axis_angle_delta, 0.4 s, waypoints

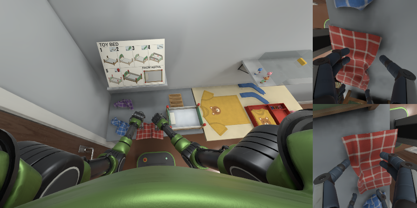R 415 -30 56, -17 4 -99, -98 9 17, 70, tips 0 -44 145, 12 43 146, -12 43 147. L 437 112 54, -19 0 -98, 98 0 -19, 70, tips 0 44 146, 12 -43 147, -12 -43 147. Base. Camera 98 -3 1063, 47 -3 -88, -6 -100 0

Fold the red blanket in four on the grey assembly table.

right position: 1.3 -0.1 -0.5; rotation: -0.26 0.05 0.96 6.0; gripper: 7.0; thumb: 0.0 0.0 0.0; index: 0.0 0.0 0.0; middle: 0.0 0.0 0.0
left position: -0.3 0.8 -0.5; rotation: 0.26 -0.96 0.06 0.9; gripper: 7.0; thumb: 0.0 -0.1 0.0; index: 0.0 0.0 0.0; middle: 0.0 0.0 0.0
base: 0.0 0.0 -0.1
